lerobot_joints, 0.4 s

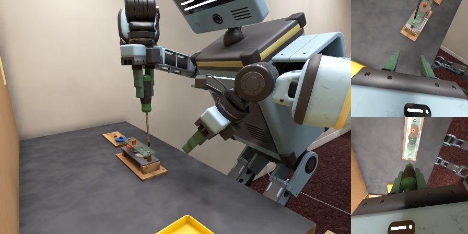R joints 133 -4 -74 70 -83 108 136, 486 77 240, 0 0 -100, -86 -52 0, 29. L joints 91 79 -56 139 -88 55 -3, 409 210 125, 32 -58 -75, -87 -49 0, 50. Torso joints 359. Base. Camera 658 642 322, -41 -88 -25, -91 42 -2
{"right_j1.pos": 132.7, "right_j2.pos": -4.0, "right_j3.pos": -73.7, "right_j4.pos": 70.5, "right_j5.pos": -83.2, "right_j6.pos": 108.3, "right_j7.pos": 136.3, "right_grip.pos": 26, "left_j1.pos": 91.1, "left_j2.pos": 79.4, "left_j3.pos": -56.2, "left_j4.pos": 139.1, "left_j5.pos": -87.6, "left_j6.pos": 55.4, "left_j7.pos": -2.9, "left_grip.pos": 46, "t1.pos": 358.7, "forward.pos": 0.0, "left.pos": 0.0, "turn_left.pos": 0.0}

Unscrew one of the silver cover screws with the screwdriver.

{"right_j1.pos": 133.4, "right_j2.pos": -3.1, "right_j3.pos": -75.9, "right_j4.pos": 71.2, "right_j5.pos": -81.6, "right_j6.pos": 106.5, "right_j7.pos": 136.1, "right_grip.pos": 1, "left_j1.pos": 91.1, "left_j2.pos": 79.3, "left_j3.pos": -56.2, "left_j4.pos": 139.1, "left_j5.pos": -87.6, "left_j6.pos": 55.4, "left_j7.pos": -2.8, "left_grip.pos": 46, "t1.pos": 359.2, "forward.pos": -0.2, "left.pos": -0.1, "turn_left.pos": 0.0}
